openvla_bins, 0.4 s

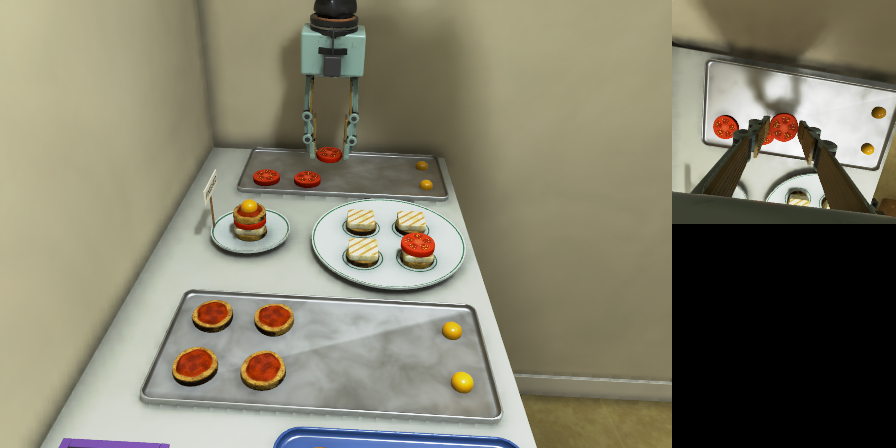R -14 -165 1063, -4 83 56, 100 4 1, 56. Camera 521, 3 -83 -55

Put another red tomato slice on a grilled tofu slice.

175 162 74 128 128 128 81
